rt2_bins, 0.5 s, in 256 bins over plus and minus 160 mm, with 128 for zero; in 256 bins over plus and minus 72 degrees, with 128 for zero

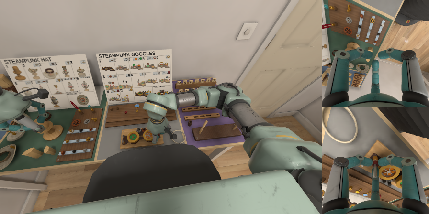R 349 -30 842, 0 0 -100, -14 99 0, 16, tips 0 -16 132, 14 8 132, -13 8 132. L 346 373 1035, 0 1 -100, -65 -76 -1, 16, tips 0 15 133, 14 -8 133, -14 -8 133. Base. Head -8 52. Camera 100 -8 1387, 61 -9 -79, -14 -99 0

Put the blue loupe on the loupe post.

0 144 137 172 128 128 133 223 128 127 128 128 128 128 127 128 129 128 128 128 128 128 128 228 128 128 128 128 128 128 128 128 128 128 128 128 128 128
